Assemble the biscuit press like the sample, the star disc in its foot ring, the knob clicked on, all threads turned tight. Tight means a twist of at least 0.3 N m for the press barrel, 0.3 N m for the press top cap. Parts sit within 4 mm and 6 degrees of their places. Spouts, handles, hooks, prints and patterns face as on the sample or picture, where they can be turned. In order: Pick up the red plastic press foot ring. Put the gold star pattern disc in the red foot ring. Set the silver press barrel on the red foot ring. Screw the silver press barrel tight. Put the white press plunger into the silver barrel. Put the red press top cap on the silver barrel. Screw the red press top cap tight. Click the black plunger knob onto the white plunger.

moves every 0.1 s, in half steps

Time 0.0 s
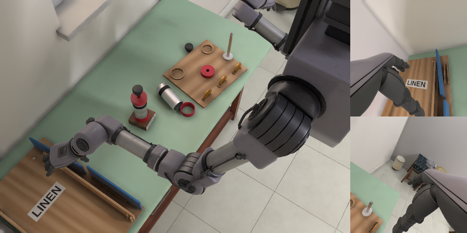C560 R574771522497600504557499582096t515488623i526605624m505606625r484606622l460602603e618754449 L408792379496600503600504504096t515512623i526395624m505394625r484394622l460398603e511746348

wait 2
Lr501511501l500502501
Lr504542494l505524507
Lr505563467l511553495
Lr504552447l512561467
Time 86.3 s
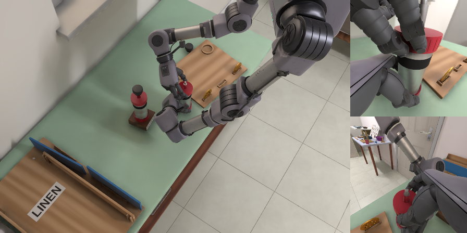C560 R506819468550587496491500400059t515507624i524581626m505582625r489540566l473538559e557767514 L507849469558576528543500410054t515488625i523420626m505418625r488457556l472460551e545763417

Rt500510500i500496500m500496499r500500499l500500499
Rt501518499i499491499m500491499r500500497l500500497
R500500500t501524497i499488498m500488497
Rt502527496i499485498m500486497r500500497 L500500500500498500500t503466492i498517497m500516496
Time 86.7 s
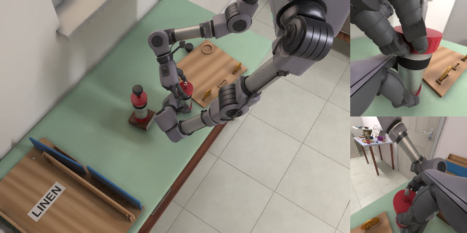C560 R506819468550587496491500400056t515509624i524580625m505580625r489540563l473538557e557767513 L507849468558577527542500409054t515488625i523421626m505418625r488457556l472460551e544763417

R500500500500508500500t503541490i498479496m500480494r500500497l500500498 L500500500500492500500t505453485i498524495m500523494
R500500503500516500500t503543490i498478496m500479494l500500498 L499500498500484500500t505452483m500524493
R503500503499522498500t504545488i498475495m500476493r500500497l500500498 L502500499500480500500t506451483i498525494
R501500502499522498500r500501497l500501498 L502500499502478499500
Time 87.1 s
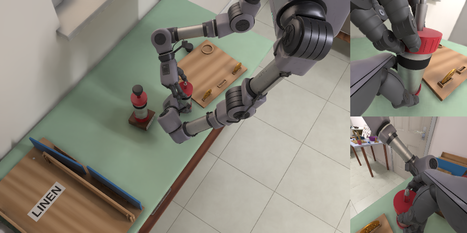C560 R506819468549586490479500402055t513509625i523580625m505580625r489540560l473538554e560768515 L507849468555577534553500415053t514487625i523421625m505418625r488457556l472460551e550765417

R501502502500522500500 L502500499502478499500
R500502503500522500500t506546487m500477493r500501498l500501498 L500500500500480500500
R501502502500522500500 L502500499500480500500
R501502502500522500500r500501498l500501498 L502500499500480500500
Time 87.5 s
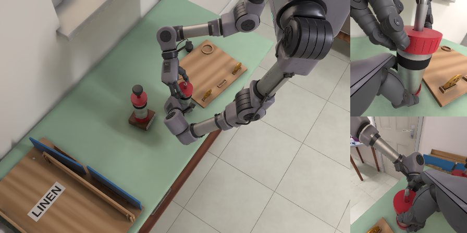C560 R506819468547587483464501407055t513510625i523580625m505580625r488541557l473539552e565769516 L507849469549576542565500424053t514487625i523421625m505418625r488457556l472460551e559768416

R501500502498522501500 L500500497500480500500
R503500503498522501500 L500500500501478502500
R503502503500522500500 L500500500501478502500
R501502502500522500500 L502500499500480500500
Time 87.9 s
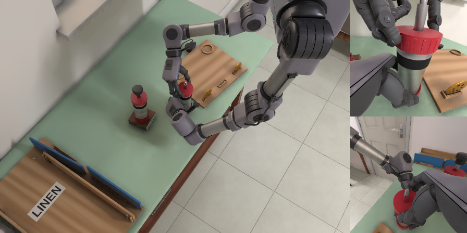C560 R506819468543587475449501414055t513510625i523580625m505580625r488542556l472540551e571770518 L507849468542576549575500434053t514487625i523421625m505418625r488457556l472460551e567770417

R500502503500524500500 L500500500500480500500
R501500504500522500500t507545487r500501500l500501500 L500500500500480500500
R503500503500522500500 L501500502500478500500
R501502502500522500500 L500500500500478500500
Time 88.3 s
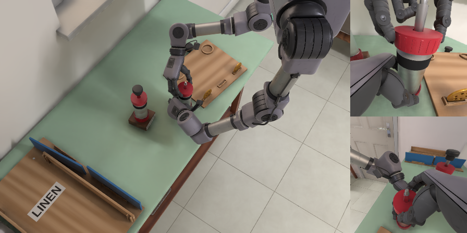C560 R506819468538587468435501424055t515510625i523580625m505580625r488543556l472540551e578771518 L507849469534577554585500447053t514487625i523421625m505418625r488457556l472460551e574770417

R503502500500522500500 L502500499500480500500
R501500502500522500500 L500500500500480500500
R503500503500522500500 L500500500500480500500
R503500503500522500500 L501500502500478500500
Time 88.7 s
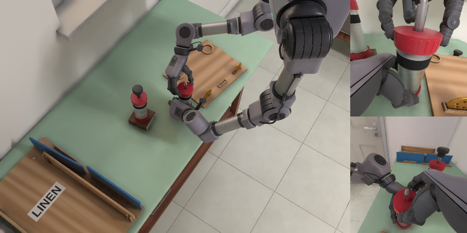C560 R506819469533587462424500435055t515510625i523580626m505580625r488543556l472540551e584771519 L507849469526577559591500460053t514487625i523421625m505418625r488457556l472460551e580771419

R503500500500522500500 L501500502500478500500
R503502500500522500500 L502500499500480500500
R503502500500522500500 L502500499500480500500t508452483
R501500502500522500500 L500500500500480500500
